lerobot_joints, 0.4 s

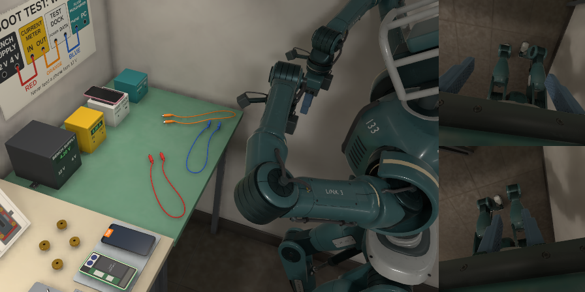R joints -30 145 59 130 -49 70 -106, 294 -122 310, 4 0 -100, 0 -100 0, 30. L joints 114 42 -86 122 -63 97 -98, 326 130 323, 0 0 -100, 0 -100 0, 110. Torso joints 405. Base. Camera 200 881 970, 25 -71 -65, -92 -39 8
{"right_j1.pos": -30.1, "right_j2.pos": 144.9, "right_j3.pos": 58.6, "right_j4.pos": 129.8, "right_j5.pos": -48.6, "right_j6.pos": 70.2, "right_j7.pos": -106.1, "right_grip.pos": 28, "left_j1.pos": 114.5, "left_j2.pos": 42.2, "left_j3.pos": -85.6, "left_j4.pos": 122.2, "left_j5.pos": -63.4, "left_j6.pos": 97.4, "left_j7.pos": -97.5, "left_grip.pos": 100, "t1.pos": 405.2, "forward.pos": 0.0, "left.pos": 0.0, "turn_left.pos": 0.0}

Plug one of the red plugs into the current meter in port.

{"right_j1.pos": -30.2, "right_j2.pos": 145.1, "right_j3.pos": 58.6, "right_j4.pos": 129.7, "right_j5.pos": -48.5, "right_j6.pos": 70.3, "right_j7.pos": -106.1, "right_grip.pos": 28, "left_j1.pos": 114.4, "left_j2.pos": 42.4, "left_j3.pos": -85.6, "left_j4.pos": 122.2, "left_j5.pos": -63.4, "left_j6.pos": 97.4, "left_j7.pos": -97.7, "left_grip.pos": 100, "t1.pos": 405.1, "forward.pos": 71.6, "left.pos": 50.3, "turn_left.pos": 1.0}
